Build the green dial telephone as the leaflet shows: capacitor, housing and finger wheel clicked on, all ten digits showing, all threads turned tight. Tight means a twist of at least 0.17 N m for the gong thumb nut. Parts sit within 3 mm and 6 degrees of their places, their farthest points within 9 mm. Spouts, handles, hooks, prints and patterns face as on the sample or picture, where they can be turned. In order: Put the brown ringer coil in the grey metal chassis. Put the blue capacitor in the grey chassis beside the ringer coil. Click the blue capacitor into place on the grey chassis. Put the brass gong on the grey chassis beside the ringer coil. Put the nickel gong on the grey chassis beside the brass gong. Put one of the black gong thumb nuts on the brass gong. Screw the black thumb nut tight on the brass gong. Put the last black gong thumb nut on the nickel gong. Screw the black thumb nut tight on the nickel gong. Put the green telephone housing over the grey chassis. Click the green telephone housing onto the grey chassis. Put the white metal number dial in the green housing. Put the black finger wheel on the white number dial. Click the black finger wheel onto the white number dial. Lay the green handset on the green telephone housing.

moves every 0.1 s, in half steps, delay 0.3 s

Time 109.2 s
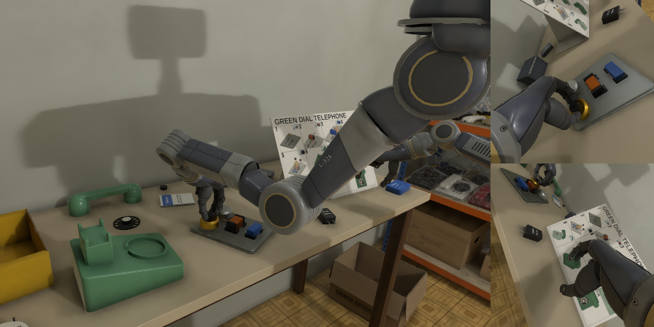C520 R601594487480593529407472524063t514507625i524585625m506586626r491540566l479539559e681573409 L480609449500600499466499406024t515473624i524435624m506434625r490457556l478458551e527570380

L502498500500396500500t500501500m500498500r500501504l500501502
L502498502500398502500i500499501r500501503l501502505e557516502
L500496502500400502500i500499501r500501506l501501503e556506526
L502498500500402502500t500499501i500500501m500501501r500501507l501502506e541498537
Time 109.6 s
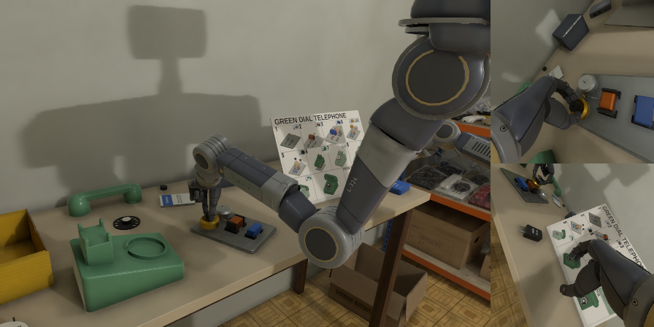C520 R601594487480593529407472524063t514507625i524585625m506586626r491540566l479539559e681573409 L480609449501600499545499410024t515473624i524434624m506433625r490459558l478459552e543578374

L502500500498416500500t500497501i500505500m500504501
L500500500498438500500t500496500
L500498500500482500500t500498500i500502500m500501500
L502500500500528500500t501493498i500502499m500503498r500500499
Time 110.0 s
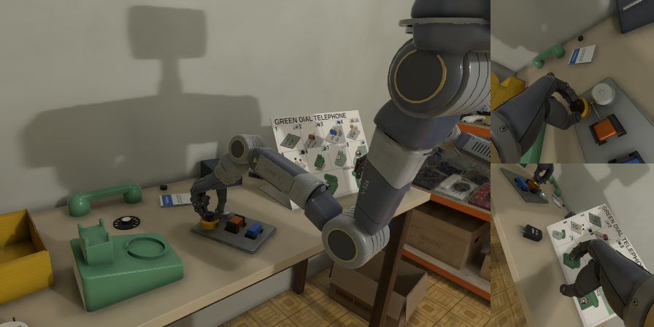C520 R601594487479593529407472524063t514507625i524585625m506586626r491540566l479539559e681573409 L480609449500600500592500462024t515473624i524434626m506433626r490460565l479461558e552579380

L502500498500564500500t502489497i499505499m500504498r500500497l501499498
L502498498500588500500t501487496i499506498m500506498e474504468
L500498500500600500500t500489497i499506498r500500497l501500497e449498467
L500498500500604500500t499489497i499506498r500500497l500500498e437490479
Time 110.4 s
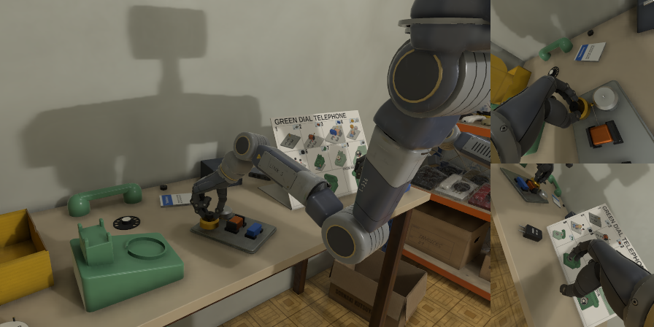C520 R601594487479593529407472524063t514507625i524585625m506586626r491540566l479539559e681573409 L481609449500600500586500450018t516469624i524436625m506436625r490460565l479461559e552579378

L500498500500606500500l500500498
L502498500502606498500r500500497l500500498
L502498500502606498500
L502498500500608500500r500500497l500499498
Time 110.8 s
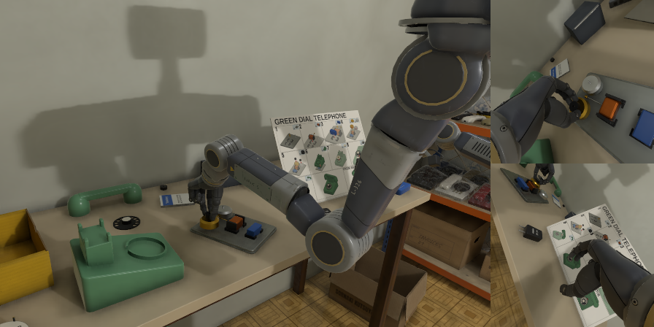C520 R601594487479593529407472524063t514507625i524585625m506586626r491540566l479539559e681573409 L480609449500600499536499407017t516469624i524437625m506437625r490460562l479461556e543578373

L502498502500606500500
L502498502500606498500t499489497i499505499l500500498
L502498502500590498500t499495499i500502500m500502500l500501500
L502498500500566498500t500501500i500499500m500499500r500500501l500501501
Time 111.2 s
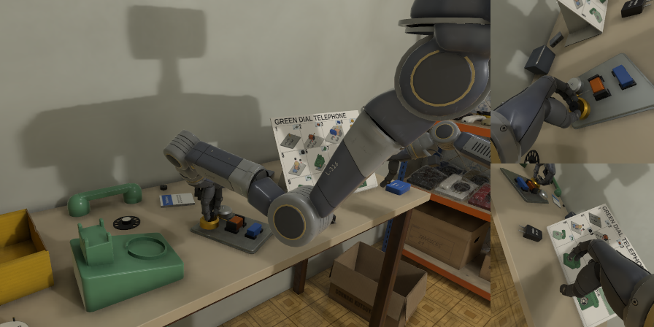C520 R601594487479593529407472524063t514507625i524585625m506586626r491540566l479539559e681573409 L480609449499600499448499415017t516469624i524438625m506437625r491460559l479460553e522566381

L504496499500524500500t500502500i500499500m500498500
L504498501500478500500t499503500i500497500m500497500
L504500499500438500500t499502500m500497500
L504500497500410502500
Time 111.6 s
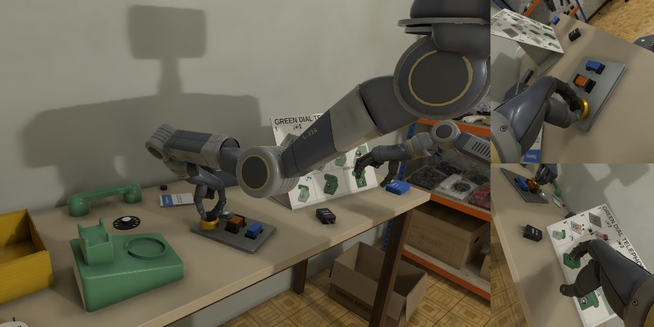C520 R601594487480593529407472524063t514507625i524585625m506586626r491540566l479539559e681573409 L480609449500600500415500448020t516471624i524436625m506436625r491460559l479461554e512554389

L504498497500398502500t500501500
L502498500500396500500
L502498502500396500500i500499500m500499500r500500502l500500502
L502498500500394500500t500501500l500500504
